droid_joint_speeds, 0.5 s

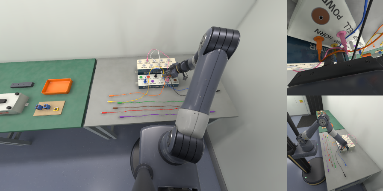R joints 16 57 81 56 54 -125, 588 4 72, 24 62 -74, -94 34 -1, 11. Torso joints 531. Base. Camera 6 155 740, 50 1 -87, 3 -100 0

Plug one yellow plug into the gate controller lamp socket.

[0.00, 0.03, -0.01, 0.01, -0.01, -0.02, 1.00, -0.001, 0.000, 0.000, 0.000]
